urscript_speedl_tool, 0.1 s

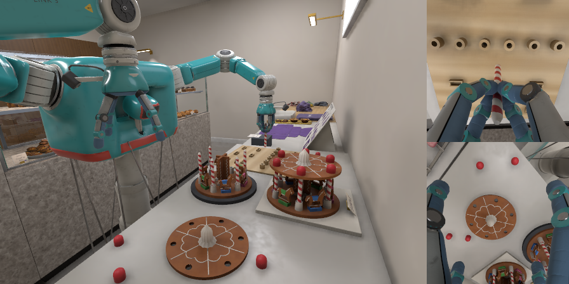R -168 88 412, 0 100 -1, 46 1 89, 126, tips 0 -73 123, 72 0 123, 0 72 123, -72 0 123. L 236 222 968, 1 100 1, 25 0 -97, 5, tips 0 8 123, 9 0 123, 0 -10 123, -10 0 123. Base. Camera 1224, -1 27 96, 100 5 0

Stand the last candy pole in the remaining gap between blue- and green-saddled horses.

speedl(in_tool([0.000, 0.000, 0.000, 0.00, 0.00, 0.00]), a=5) # right
rq_move(0) # right
set_thumb([0.000, 0.000, 0.000]) # right
set_index([0.000, 0.000, 0.000]) # right
set_middle([0.000, 0.000, 0.000]) # right
set_ring([0.000, 0.000, 0.000]) # right
speedl(in_tool([-0.196, 0.120, -0.047, 0.05, -0.06, -0.16]), a=5) # left
rq_move(255) # left
set_thumb([0.000, 0.000, 0.000]) # left
set_index([0.000, 0.000, 0.000]) # left
set_middle([0.000, 0.000, 0.000]) # left
set_ring([0.000, 0.000, 0.000]) # left
set_base([0.000, 0.000, 0.00])
